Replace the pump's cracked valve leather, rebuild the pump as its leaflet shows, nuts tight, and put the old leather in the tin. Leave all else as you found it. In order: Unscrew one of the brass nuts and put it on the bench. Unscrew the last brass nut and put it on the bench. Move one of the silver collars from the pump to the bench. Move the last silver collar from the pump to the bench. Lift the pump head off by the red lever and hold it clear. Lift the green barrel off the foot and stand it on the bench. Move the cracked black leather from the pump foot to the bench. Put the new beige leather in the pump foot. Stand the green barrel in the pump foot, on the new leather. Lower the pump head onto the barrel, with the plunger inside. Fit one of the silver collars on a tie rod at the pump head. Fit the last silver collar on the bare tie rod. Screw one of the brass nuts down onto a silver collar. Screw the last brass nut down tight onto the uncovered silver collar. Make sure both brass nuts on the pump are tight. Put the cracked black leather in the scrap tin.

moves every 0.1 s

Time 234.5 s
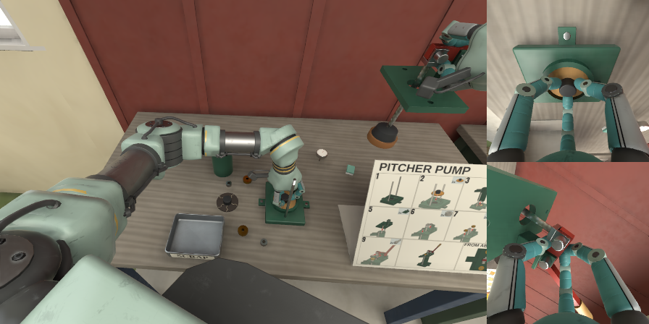C549 R583540349510523597502403523013t500467648i503498643m493498643e624566260 L531659352514599501456506589024t500520646i518490646m483490646e453589338 E526548

Lt500503500i503499500m497498500
Lt500504500i503498500m497498500
Lt500505500i505497500m495497500
Lt500504500i506496500
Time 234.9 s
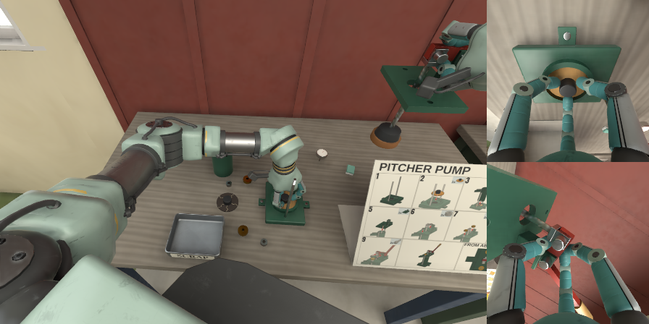C549 R583540349510523597502403523013t500467648i503498643m493498643e624566260 L531659353514599501456506589032t500524646i520489646m479488646e453589338 E526548

Lt500504501i506496501m497498501
Li505497501
Lt500503501
Lt500502500i503498501
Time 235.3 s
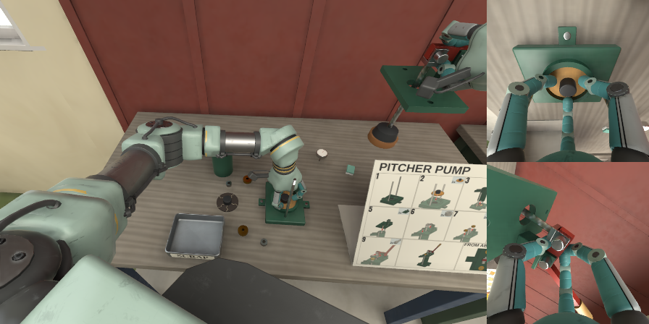C549 R583540349510523597502403523013t500467648i503498643m493498643e624566260 L531659353514599501456506589040t500528647i525486646m476486647e453589339 E526548

hold
Li502499502
hold
Lt500499500
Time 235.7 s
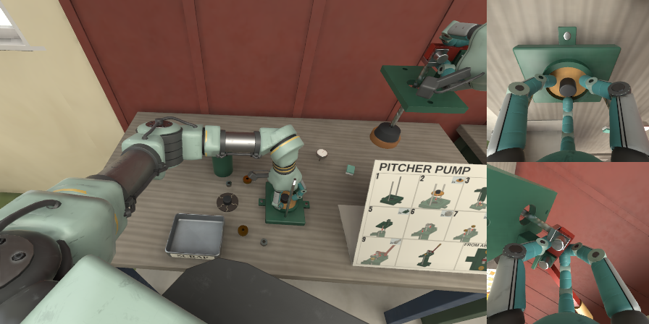C549 R583540349510523597502403523013t500467648i503498643m493498643e624566260 L531659353514599501456506589041t500529647i525485646m476486647e454589339 E526548

L498495498
L499489499i502499501
L499483499
L499480499i499501500
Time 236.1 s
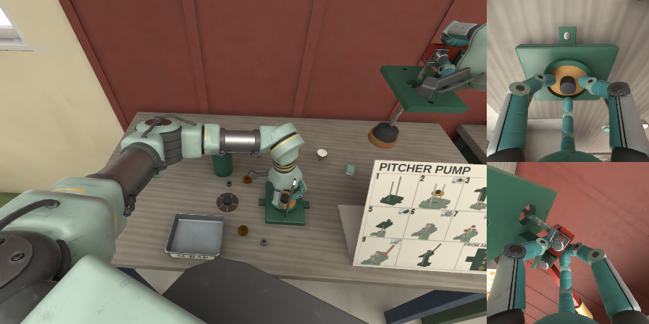C549 R583540349510523597502403523013t500467648i503498643m493498643e624566260 L531656353514599501456506589041t500528647i526485648m476486647e453588339 E526548

L490484499i498501499
L476490499
L458493502
L444494503t500501500m499499500
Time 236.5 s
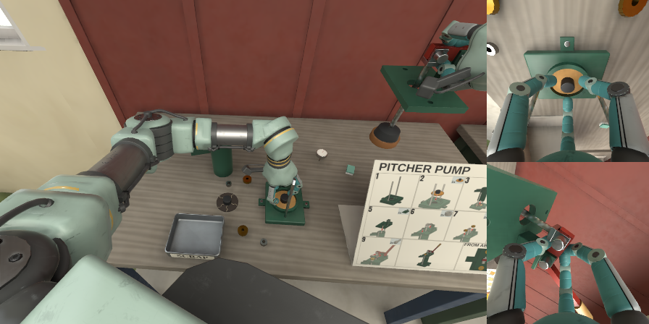C549 R583540349510523597502403523013t500467648i503498643m493498643e624566260 L527653353514599501456505589040t500528647i525486647m476486647e447586340 E526548

L441488512500500501500t500509500i508496500m492495500
L448479523500500502500t500518500i515491500m485491500
L461467536500500503500t500524500i521488500m479488500
L473460545500500504500
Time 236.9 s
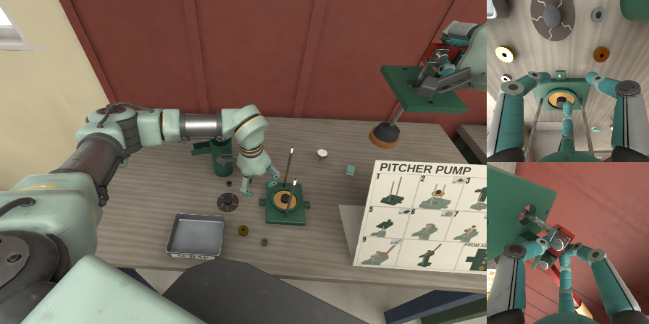C549 R583540349510523597502403523013t500467648i503498643m493498643e625566260 L508647360513599501455505589070t500544647i537479647m464479647e432580340 E526548

L480457548500500505500
L483456549500500505500
L480456548500500505500
L476457546500500505500
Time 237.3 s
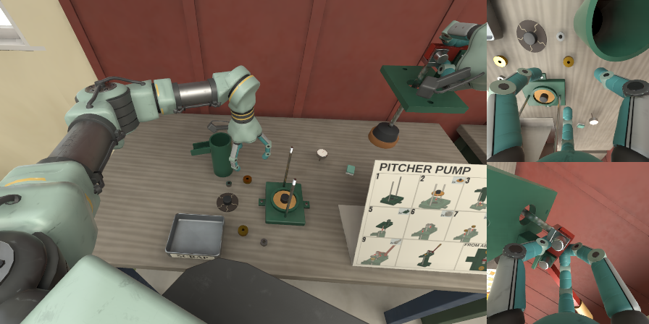C549 R583540349510524597502403523013t500467648i503498643m493498643e624566260 L501635375508600501455503589090t500554647i546473647m454473647e433569342 E526548

L466465538500500505500
L455476526500500505500m499500500
L451487513500500504500
L457494505500500503500
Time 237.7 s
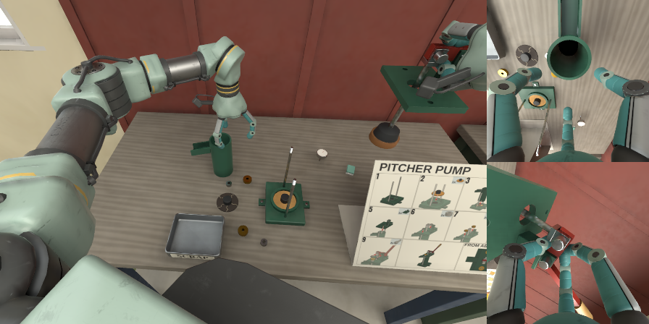C549 R583540349510523597502403523013t500467648i503498643m493498643e624566260 L489624387502600500455501589091t500554647i546473647m454473647e430561343 E526548

L471497500
L485498499
hold
hold
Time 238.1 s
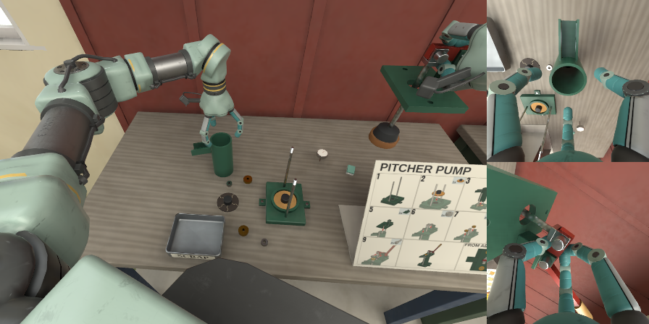C549 R583540349510523597502403523013t500467648i503498643m493498643e624566260 L480624389501600500455500589091t500554647i546473647m453473647e426560342 E526548

hold
hold
hold
hold
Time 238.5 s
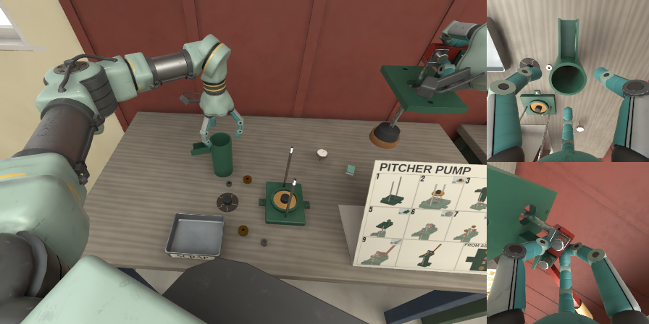C549 R583540349510523597502403523013t500467648i503498643m493498643e624566260 L480624389500600500455500589091t500554647i546473647m453473647e425560342 E526548

L499497496
hold
L500498497
L500498498
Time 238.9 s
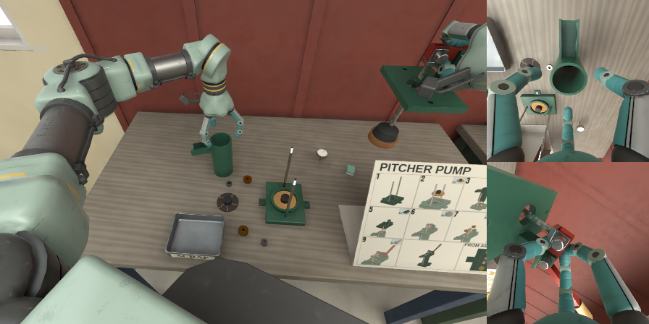C549 R583540349510523597502403523013t500467648i503498643m493498643e624566260 L480624388500600500455500589091t500554647i546473647m453473647e425560342 E526548

hold
hold
hold
L499506497t500498500i498501500m502501500
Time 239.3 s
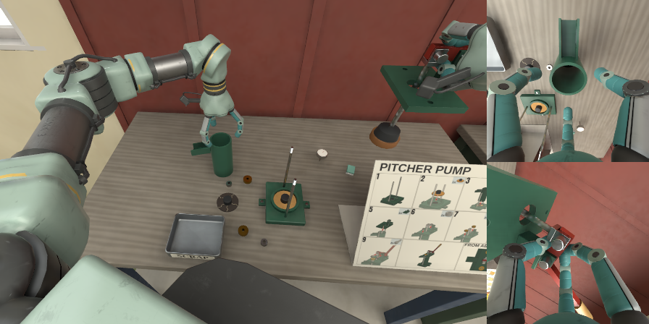C549 R583540349510523597502403523013t500467648i503498643m493498643e624566260 L480624388500600500455500589091t500554647i546473647m453473647e425560342 E526548

L499515498t500496500i495503500m505503500
L499524498500501501500t500485498i481511497m519511497
L499527498t500496500i495503500m505503500
L499524498t500501500i503499500m498499500
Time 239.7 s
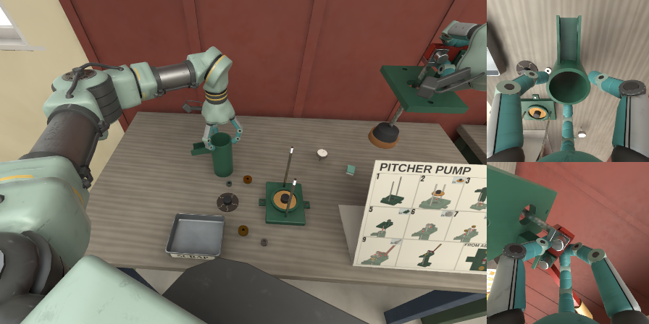C549 R583540349510523597502403523013t500467648i503498643m493498643e624566260 L480631388500600500456500590069t500544646i536479646m464479646e427563342 E526548

L498519498501501500500i508495501m492495501
L499510498i505497500
Lm498499500
L499499498
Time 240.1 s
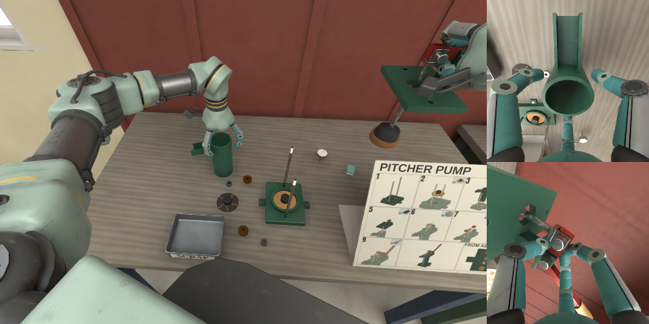C549 R583540349510524597502403523013t500467648i503498643m493498642e624566260 L480636388500600500457500590083t500549646i543475646m457475647e427566341 E526548

Lt500496500i496502500m504502500
Lt500488500i490506500m510506500
Lt500488500i490506500m510506500
Lt500493500i494504500m507504500
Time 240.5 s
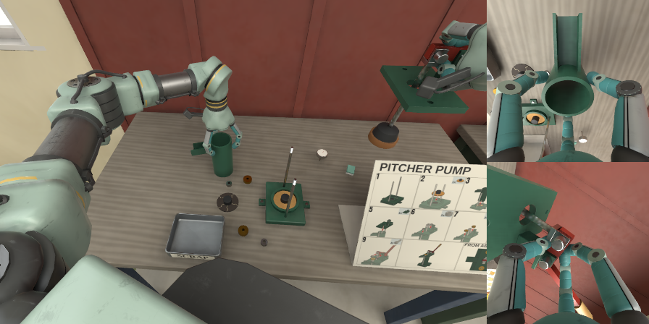C549 R583540349510523597502403523013t500467648i503498643m493498643e624566260 L480636389500600500457500590068t500541647i536479647m463479647e427567341 E526548

Lt500492498i489506497m512507497
Lt500479494i474515491m527516490
Lt500468487i461522480m540523479
Lt500468487i461522480m540523479
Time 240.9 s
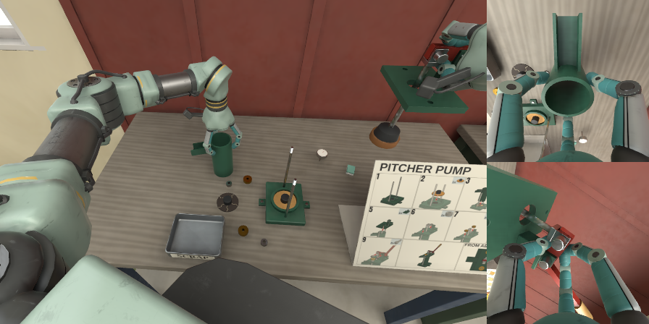C549 R583540349510523597502403523013t500467648i503498643m493498643e624566260 L480636389500600500457500590064t500540646i535480646m464480646e427567341 E526548

hold
Lt500469488
hold
hold
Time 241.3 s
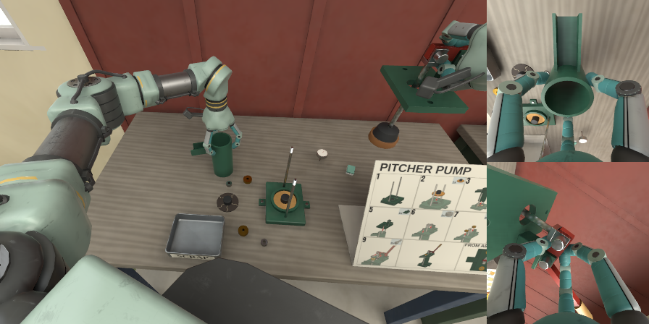C549 R583540349510524597502403523013t500467648i503498643m493498643e624566260 L480637389500600500457500590064t500539646i535480646m464480646e427567341 E526548

L501484495
L504472491
L514466478500500499500
L525467464501499498500
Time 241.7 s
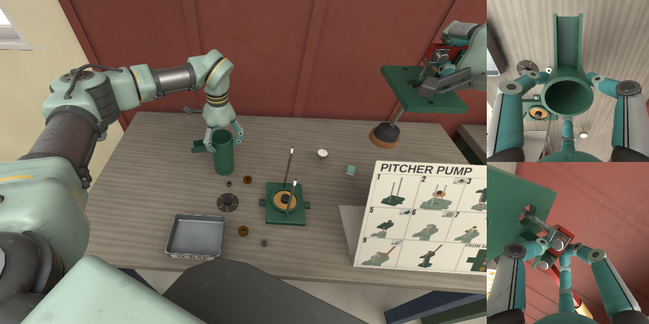C549 R583540349510524597502403524013t500467648i503498643m493498643e624566259 L482630385500600500457500590064t500539646i535480646m464479646e426564340 E526548

L534472449
L538476444500499499500
L539479443500499499500
L539484444
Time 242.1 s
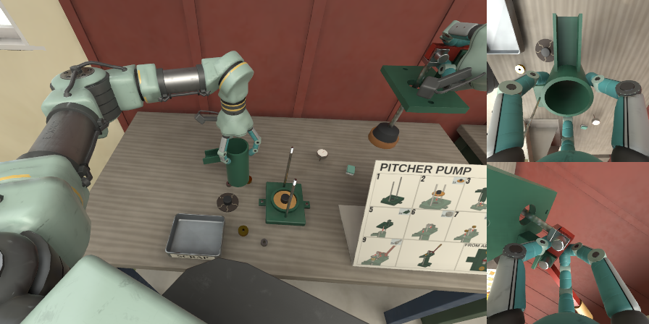C549 R583540349510523597502403523013t500467648i503498643m493498643e624566260 L493625370502600500456500590064t500539646i535480646m464479646e427562341 E526548

L543486449500499498500
L547488456499500498500
L555490467499500497500
L559494478499500497500
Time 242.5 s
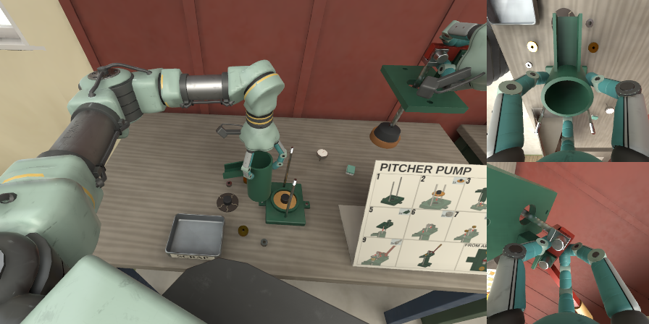C549 R583540349510524597502403523013t500467648i503498643m493498642e624566260 L512623354504600499455502589064t500539646i535480646m464479646e437564344 E526548

L559496488500500497500
L552499493
L535504495
L518508496501500499500
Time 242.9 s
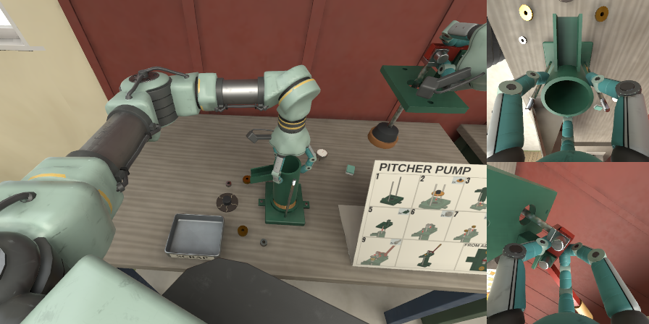C549 R583540349510524597502403523013t500467648i503498643m493498643e623566260 L528625352506600499455503589064t500539646i535480646m464479646e453566345 E526548

L504507497
hold
hold
L498494498
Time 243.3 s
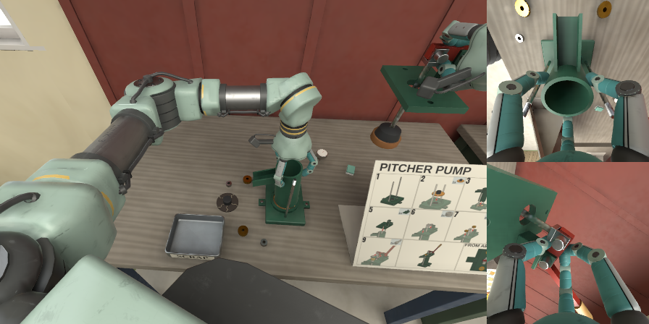C549 R583540349510523597502403523013t500467648i503498643m493498643e624566259 L529627352507600500455503589064t500539646i535480646m464479646e455568344 E526548

hold
hold
hold
L499497499
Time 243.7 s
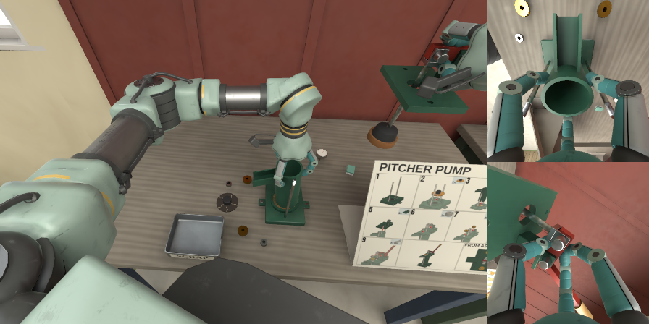C549 R583540349510524597502403523013t500467648i503498643m493498643e624566260 L529628352507600500455503589064t500539646i535480646m464479646e454568344 E526548

L498500499
L496500499
L493498498500500501500
L496497498500500502500
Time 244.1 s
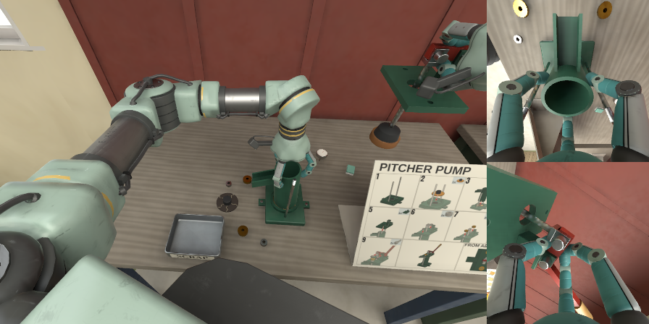C549 R583540349510524597502403523013t500467648i503498643m493498643e624566260 L528629352506600500455503589064t500539646i535480646m464479646e454569344 E526548

L500498498500500504500
L506498497501500505500
L507501497501500506500t500477492i469517487m531518487
L506501497t500492498i489506497m511507497
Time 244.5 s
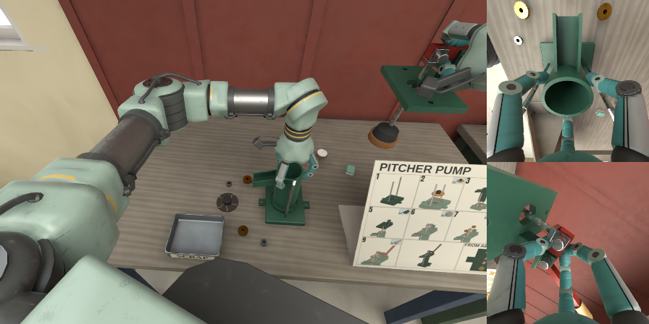C549 R583540349510523597502403523013t500467648i503498643m493498643e624566260 L530630352501600500455500589064t500539646i535480646m464479646e458568344 E526548

Lt500501500i501500500m499500500
L500500498t500502500i502499500m498499500
Lt500502500i502498500m497498500
Lt500503500i502498500m497498500
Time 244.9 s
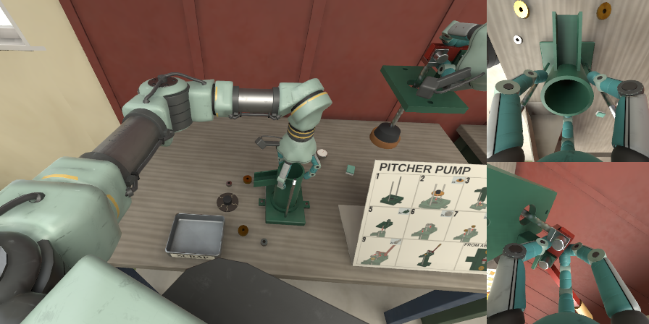C549 R583540349510523597502403523013t500467648i503498643m493498643e624566260 L531631353500600500455500589071t500542646i538478646m462478646e461568344 E526548

Lt500513500i509494500m490494500
Li510494500m492495500
Lt500508500i507496500
hold
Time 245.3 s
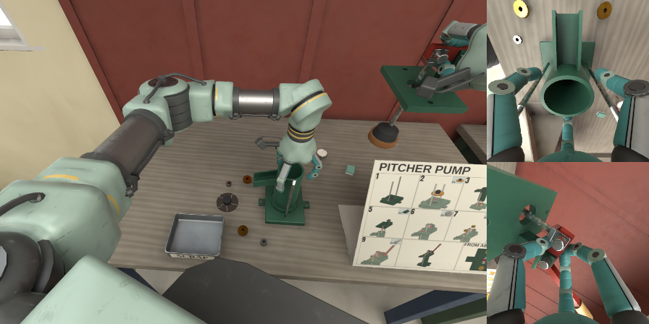C549 R583540349510523597502403523013t500467648i503498643m493498643e624566260 L531631353500600500455500589091t500554646i547473646m454473646e461568344 E526548

L497498498
L496499498
hold
hold
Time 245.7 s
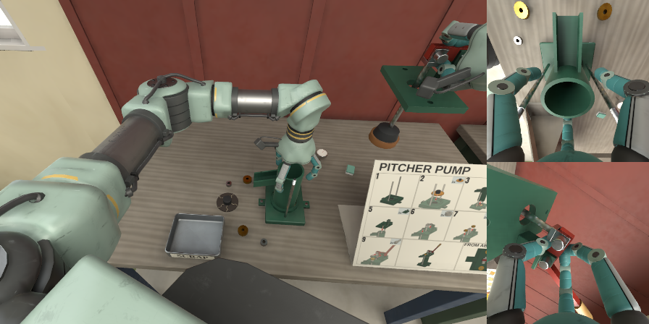C549 R583540349510523597502403523013t500467648i503498643m493498643e624566260 L531631353500600500455500589092t500554646i547473646m454473646e460568344 E526548

hold
hold
hold
hold
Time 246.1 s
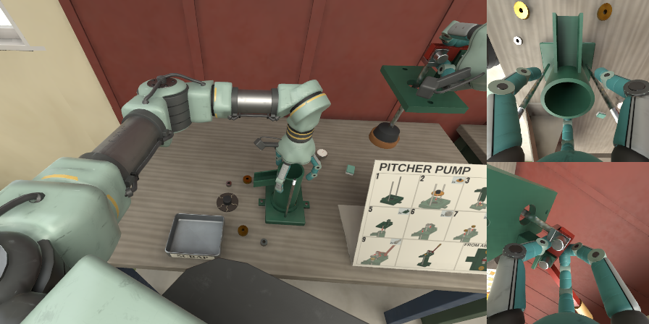C549 R583540349510523597502403523013t500467648i503498643m493498642e624566260 L531631353500600500455500589092t500554646i547473646m454473646e460568344 E526548

hold
hold
L499494498
L499491498
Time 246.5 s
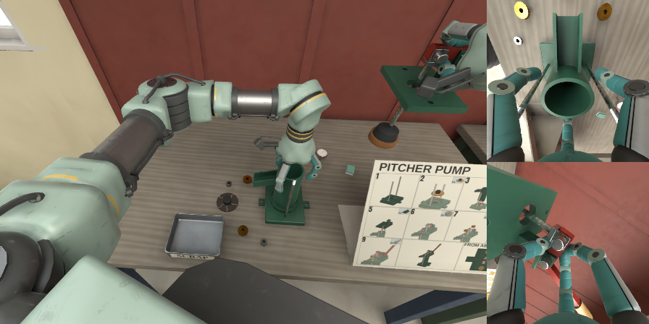C549 R583540349510523597502403523013t500467648i503498643m493498643e624566260 L531631353500600500455500589092t500554646i547473646m454473646e460568344 E526548

L499485498
L498482498
L494479499
L490479499
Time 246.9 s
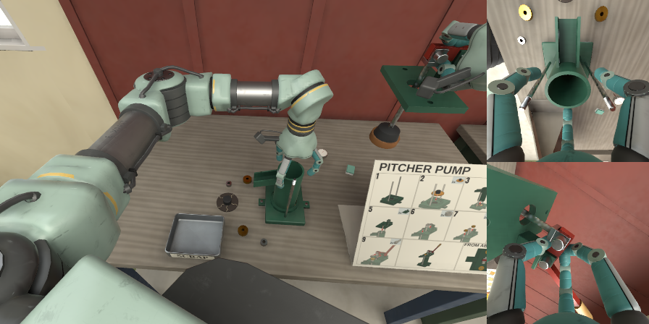C549 R583540349510523597502403523013t500467648i503498643m493498642e624566260 L530625353500600500455500589092t500554646i547473646m454473646e460565345 E526548

L483479499
L478480499
L470483500
L465487500
